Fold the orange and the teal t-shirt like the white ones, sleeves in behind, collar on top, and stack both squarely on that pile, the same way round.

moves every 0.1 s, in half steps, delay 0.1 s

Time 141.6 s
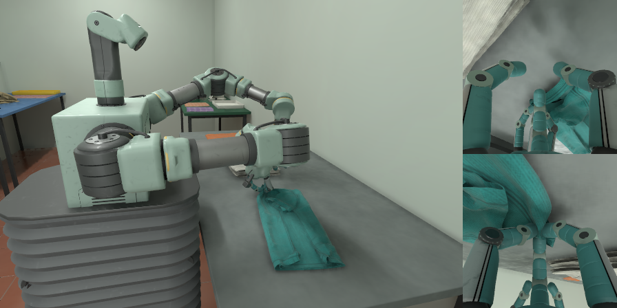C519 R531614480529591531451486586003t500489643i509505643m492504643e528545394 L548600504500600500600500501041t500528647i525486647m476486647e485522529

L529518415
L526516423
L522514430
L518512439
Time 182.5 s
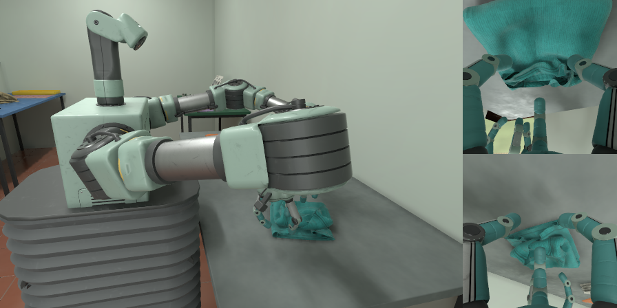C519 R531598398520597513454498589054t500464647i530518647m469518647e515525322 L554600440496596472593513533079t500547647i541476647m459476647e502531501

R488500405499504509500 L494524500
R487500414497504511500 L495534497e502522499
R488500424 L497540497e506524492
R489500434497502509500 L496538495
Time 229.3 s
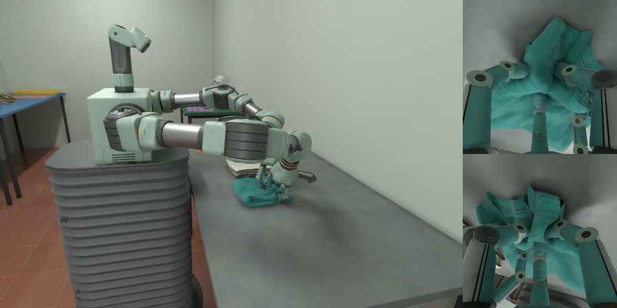C519 R542614472491590543427523436009t500484645i510505642m490505643e505543393 L536615493500600500596500472032t500525644i519489643m480488643e492539545

Lt500493499i492504498m509505498
R497496503 Lt500497501i496502500m505502500
Lt500499501i498500501m503501501
R497498505 Lt500497500i495501500m505502500
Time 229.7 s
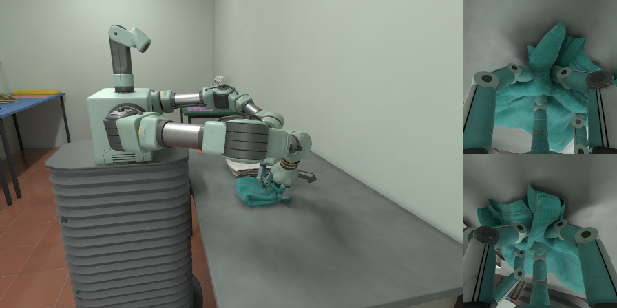C519 R542614472491590543427523436009t500484645i510505642m490505643e505543393 L536615493500600500596500472022t500520644i515492643m483491643e492538545

R497498505 Lt500497500i497501500m504501500
R497498505 Lt500493498i491504497m509504497
R497498505 Lt500492498
R497498505 Lt500487495i484508492m516509492
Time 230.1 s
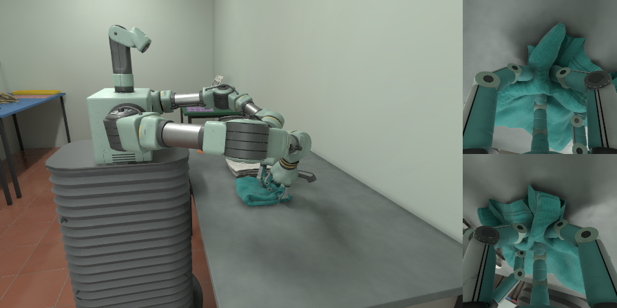C519 R542614473491590543427523436009t500484645i510505642m490505643e505543394 L536615493500600500596500472021t500519644i515492644m484491644e492538545

R498498507 Lt500487494i483509491m517509491
Lt500482490i477512485m524513485
R496496506 Lt500482491
Lm523512486
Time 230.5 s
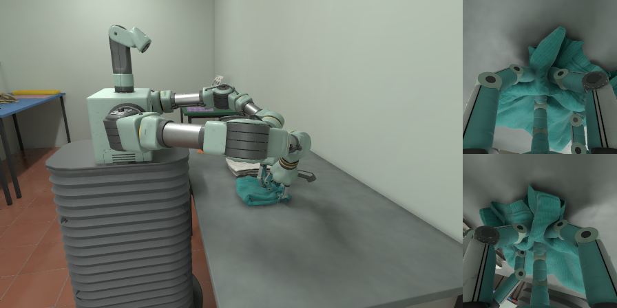C519 R542614474491590543427523436009t500484645i510505642m490505643e506543394 L536615493500600500596500472016t500516643i513494643m485493643e492538545

Lt500482490i477512484m524513484
R499498503 Lt500481490i476513484
Lm525513484
R497498505
Li476513483
R497498503
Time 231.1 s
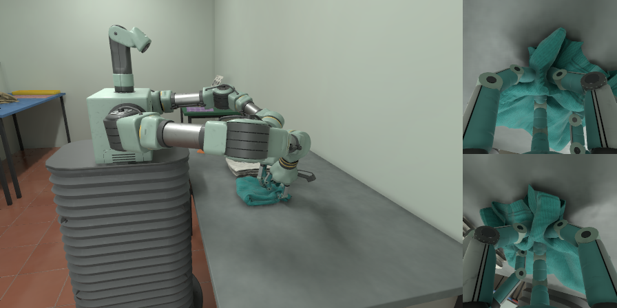C519 R542614474491590543427523436009t500484645i510505642m490505643e506543395 L536615493500600500596500472015t500516644i513493643m486493643e492538545

hold
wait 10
R498496501497500499500 L497500503497500499500
R496492501497502497500 L497496503494500496500
R497490503496502495500 L495490504492500494500
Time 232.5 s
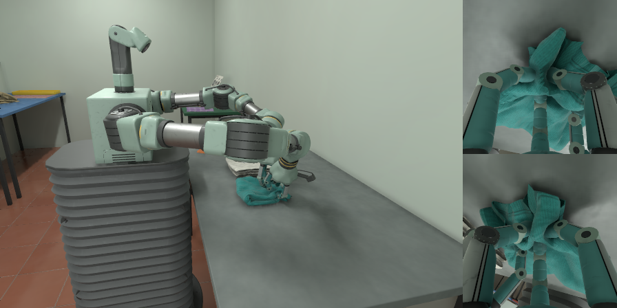C519 R542614474491590543427523436009t500484645i510505642m491505643e506543395 L536615493500600500596500472015t500516644i513493643m486493643e492538546

R495486504496502495500 L495484504491500492500t500481489m525514483
R494482502494502496500 L495478504492500494500
R492476501494502496500 L495470504489500493500
R490470501494502494500 L493464504489500493500i476513483
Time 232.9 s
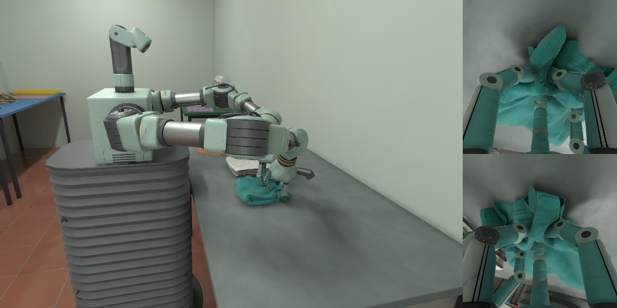C519 R542613474494591541427523436009t500484645i510505642m491505643e506541395 L536613493504600495596495472014t500515644i512494643m486493643e491537550

R489464499493502492500 L490456503489500491500
R487456500493502490500 L489452504491498490500
R485452499491502490500 L488448502491498490500
R485450499491502492500e492456502 L485448500489498491500
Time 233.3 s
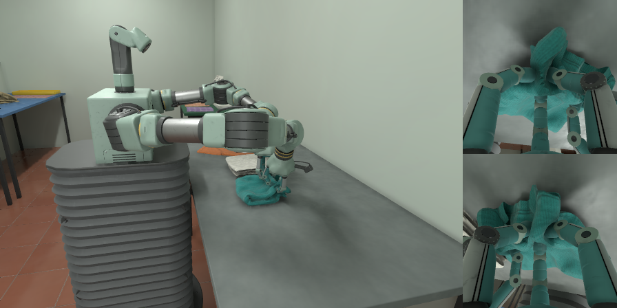C519 R541608474498593537427524436009t500484645i510505642m491505643e505536394 L535607493508599489596489473014t500515644i512494643m486493643e490534556

R485450499491502492500 L484450501489498491500
R485452499491502492500 L484452501489498491500
R485454500491502490500 L485458500489500491500
R487460500493502490500 L487464500489500491500
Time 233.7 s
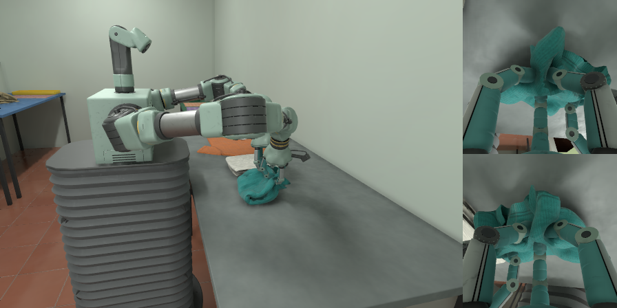C519 R539600473503595532427524436009t500484645i510505642m491505643e503529394 L533599493514598484595482475014t500515644i512494643m486493644e488530562

R489468499493502492500 L490470501491500490500
R492478501 L492480501
hold
R496494501
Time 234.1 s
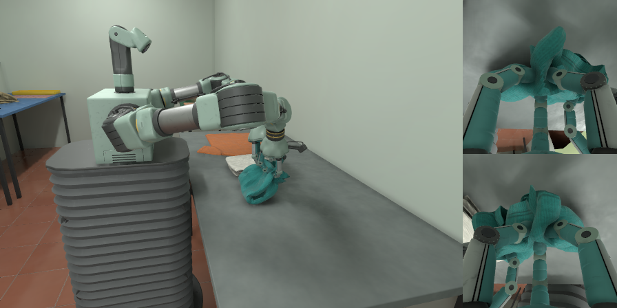C519 R537594473508596529428525436009t500484645i510505642m491505643e502524394 L532594493519596478594476476014t500515644i511494643m486494644e486528567

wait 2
L496496501
hold
R496498501499500498500
hold
R498498501
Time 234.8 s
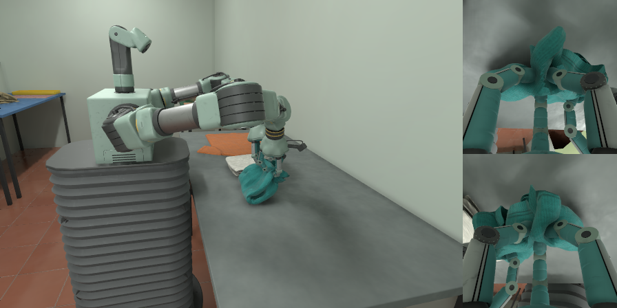C519 R537594473508596528428525436009t500484645i510505642m491505643e502524394 L532594493519596478594476476014t500515644i511494643m486494644e486528567

hold
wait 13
R496486501 L496488501
R494478502 L496478501
R492468502 L494468502
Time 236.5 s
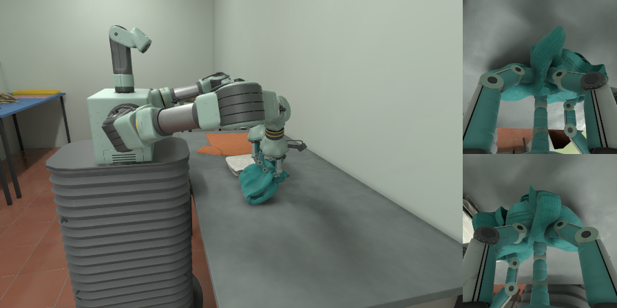C519 R537594473508596528428525436009t500484645i510505642m491505643e502524394 L532594493519596478594476476014t500515644i511494643m486494644e486528567

R492464502 L493466504
R493460504 L493462504
R494458506 L494458506
R492456509 L492454507
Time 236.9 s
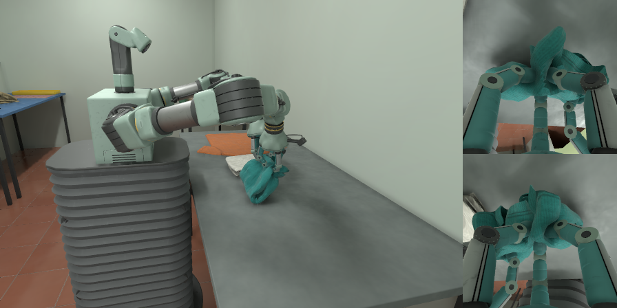C519 R536589473509596528428526436009t500484645i510505642m491505643e501521394 L531589493519596478594476476014t500515644i511494643m486494644e485525567

R492452509 L490452509
R489450512 L489450512
R490448514 L490450514
R487450519 L489450518
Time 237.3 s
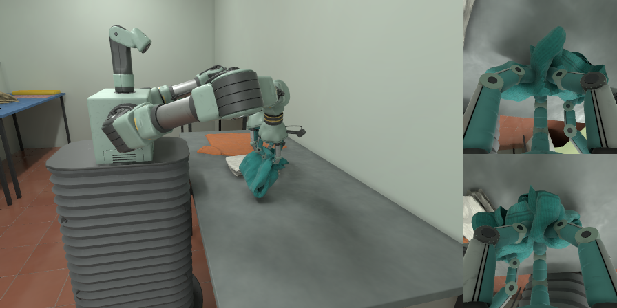C519 R536582474509596528428525436009t500484645i510505642m491505643e500518395 L530582494519596478594476476014t500515644i511494643m486494644e484520568

R488454521 L488454521
R486462523 L486462523498498501500
R486470528 L486470528
R486478534 L484478535
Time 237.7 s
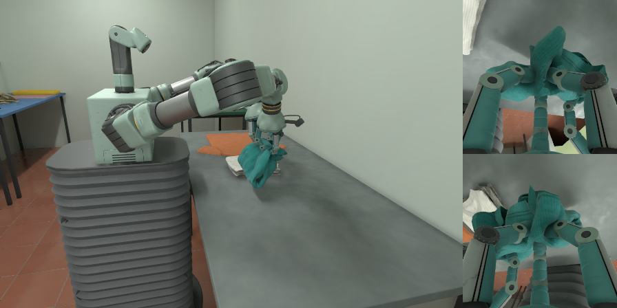C519 R534574477509596528428525436009t500484645i510505642m491505643e499514397 L529574497519596478594476476014t500515644i511494643m486494644e481516571

R484484543 L482484543
R482486554500498500500 L480486555
R478488564 L478488564500498500500
R478488574 L475488573
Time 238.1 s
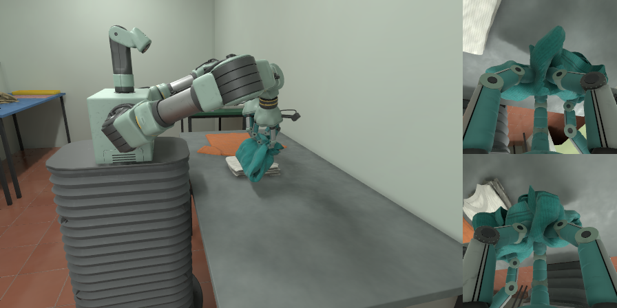C519 R532572483508596528428525435009t500484645i510505642m491505643e501512402 L526572503519596478594476477014t500515644i511494643m486494644e478514577

R475490579e519482572 L475490579
R475490586 L474490584
R474492588500498500500 L476492588500498500500
R476492588 L476492588
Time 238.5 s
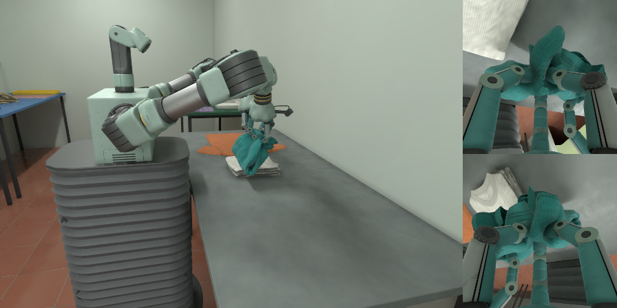C519 R528570496508596528428525435009t500484645i510505642m491505643e503509412 L523570516519596478594476478014t500515644i511494643m486494644e472514588

R477494587 L475494586
R478494583 L476494581
R479496578 L476494577
R481496571502498499500 L481496571
